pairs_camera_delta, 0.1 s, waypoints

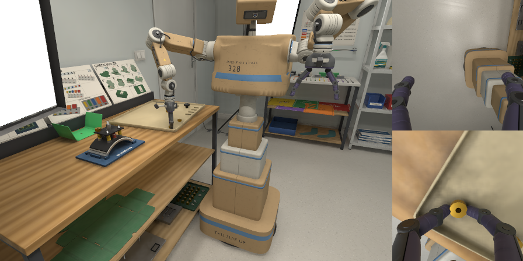R -144 -27 1299, 2 93 38, -21 -37 91, 20, tips 0 -17 146, 0 19 146. L 438 -135 837, 2 92 38, -90 -15 41, 126, tips 0 75 146, 0 -74 147. Base. Camera 485, -2 -93 -38

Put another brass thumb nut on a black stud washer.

R: position x=-2 y=-49 z=-20 grip=-15 thumb thumb_x=+0 thumb_y=+5 thumb_z=-1 index index_x=+0 index_y=-8 index_z=-2 | L: position x=+0 y=+0 z=+0 rotation rx=-0.1 ry=+0.0 rz=+0.0 | base forward=-1 left=+0 turn_left=+0.0
